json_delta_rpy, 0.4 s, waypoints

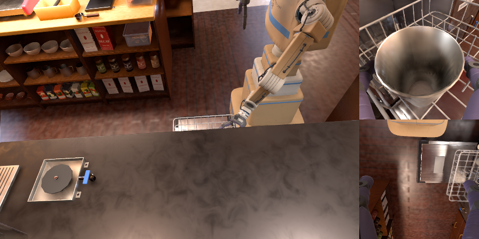R 283 22 993, 0 0 -100, 0 100 0, 126, tips 0 -74 146, 0 74 147. L 390 482 549, 61 64 -47, 73 -69 0, 119, tips 0 68 146, 0 -67 147. Camera 551 1156 1646, 8 -60 -79, -99 1 -10

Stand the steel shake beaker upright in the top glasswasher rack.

{"right": {"position": {"x": -0.4, "y": -0.2, "z": 0.1}, "rotation": {"roll": -0.1, "pitch": 0.2, "yaw": -0.1}}, "left": {"position": {"x": -6.7, "y": -7.4, "z": 29.7}, "rotation": {"roll": -0.2, "pitch": 0.3, "yaw": -0.2}, "thumb": {"thumb_x": 0.0, "thumb_y": -0.9, "thumb_z": 0.6}, "index": {"index_x": 0.0, "index_y": 0.1, "index_z": 0.1}}}
